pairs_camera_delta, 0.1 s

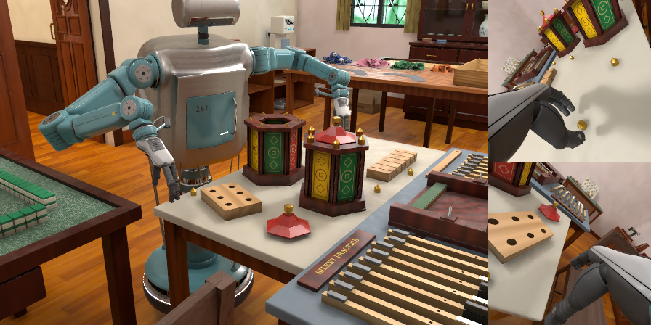R -209 69 1200, 0 94 35, 58 28 -76, 96, tips 15 -12 123, 21 106 124, 4 106 125. L 363 -107 1736, 1 94 35, -10 -34 93, 42, tips 15 -18 124, 23 -75 125, 6 -76 126. Base. Camera 544, -1 -94 -34

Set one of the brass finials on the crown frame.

R: position x=+0 y=+0 z=+0 | L: position x=+0 y=+3 z=+0 grip=-5 thumb thumb_x=+0 thumb_y=-5 thumb_z=+0 index index_x=+0 index_y=+4 index_z=+0 middle middle_x=+0 middle_y=+6 middle_z=+0
